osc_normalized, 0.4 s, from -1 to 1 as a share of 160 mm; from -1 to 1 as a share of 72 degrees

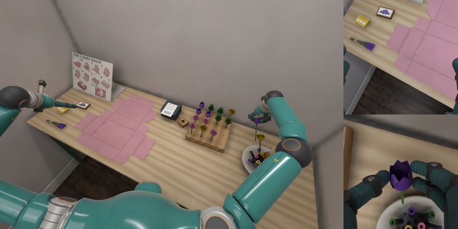R 611 -548 171, 24 -13 -96, -7 -99 11, 24, tips 0 -21 145, 12 20 147, -12 21 146. L 457 465 386, 60 23 -77, 8 -97 -23, 126, tips 0 75 145, 12 -74 147, -12 -74 147. Base. Camera 6 -117 898, 64 7 -76, 9 -100 -2

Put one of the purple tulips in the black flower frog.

[-0.008, -0.121, -0.074, -0.041, 0.044, -0.049, 0.85, 0.000, 0.000, 0.000, 0.000, 0.000, 0.000, 0.000, 0.000, 0.000, 0.000, 0.000, 0.000, 0.000, 0.000, 0.000, -1.00, 0.000, 0.000, 0.000, 0.000, 0.000, 0.000, 0.000, 0.000, 0.000, 0.000, 0.000, 0.000]
